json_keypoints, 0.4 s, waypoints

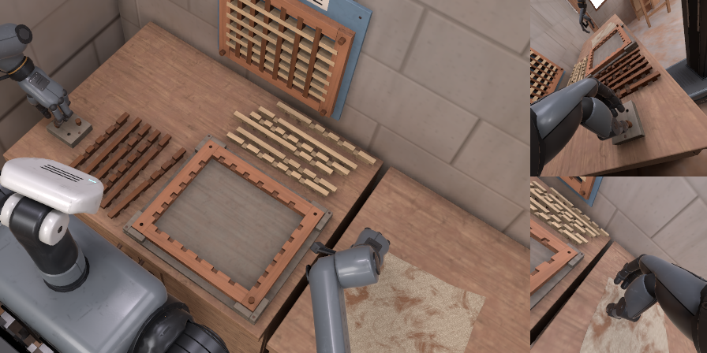R 511 -322 989, 0 0 -100, 100 2 0, 40, tips 17 18 123, 26 75 125, 6 75 125, -13 40 66. L 379 493 945, 1 -1 -100, -21 98 -1, 17, tips 17 -30 124, 25 -64 124, 6 -64 124, -13 -40 67. Base. Camera -75 -387 2264, 43 24 -87, 59 -81 7
{"right": {"points": [511.5, -323.0, 1109.0, 481.3, -323.1, 989.0, 541.6, -321.8, 989.0], "thumb": [17.3, 18.4, 123.4], "index": [26.1, 74.9, 124.6], "middle": [5.6, 75.5, 124.8], "ring": [-13.1, 40.3, 66.4]}, "left": {"points": [377.7, 494.3, 1065.4, 375.0, 511.4, 945.2, 382.6, 475.0, 945.6], "thumb": [16.6, -29.9, 123.5], "index": [25.0, -63.5, 124.1], "middle": [5.6, -63.5, 124.4], "ring": [-13.1, -40.4, 66.8]}, "base": [0.0, 0.0, 0.000]}

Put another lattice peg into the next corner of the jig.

{"right": {"points": [511.5, -323.6, 1108.8, 481.4, -323.7, 988.8, 541.6, -322.4, 988.8], "thumb": [17.3, 18.5, 123.4], "index": [26.1, 75.1, 124.6], "middle": [5.6, 76.1, 124.8], "ring": [-13.3, 40.2, 65.9]}, "left": {"points": [378.5, 501.0, 1061.2, 375.5, 518.8, 941.1, 383.1, 482.5, 941.3], "thumb": [16.7, -30.0, 123.5], "index": [25.0, -63.1, 124.1], "middle": [5.6, -63.3, 124.5], "ring": [-13.3, -40.4, 66.9]}}
